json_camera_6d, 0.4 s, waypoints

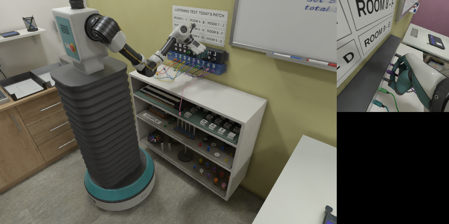R 221 -351 1358, 28 56 78, 77 35 -53, 0, tips 17 36 106, 19 57 109, 6 45 62, -10 43 56, -22 42 50. Base. Camera 1549, -3 -81 -58
{"arm": {"position": [0.221, -0.351, 1.358], "rotation": [0.576, -0.745, 0.336, 0.769, 0.355, -0.531], "gripper": 0.000, "thumb": [0.017, 0.036, 0.106], "index": [0.019, 0.057, 0.109], "middle": [0.006, 0.045, 0.062], "ring": [-0.010, 0.043, 0.056], "little": [-0.022, 0.042, 0.050]}, "base": [0.000, 0.000, 0.000]}

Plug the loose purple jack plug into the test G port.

{"arm": {"position": [0.219, -0.351, 1.359], "rotation": [0.571, -0.746, 0.342, 0.774, 0.352, -0.526], "gripper": 0.009, "thumb": [0.017, 0.032, 0.106], "index": [0.017, 0.065, 0.107], "middle": [0.006, 0.044, 0.068], "ring": [-0.010, 0.040, 0.060], "little": [-0.021, 0.039, 0.054]}, "base": [0.000, 0.000, 0.000]}
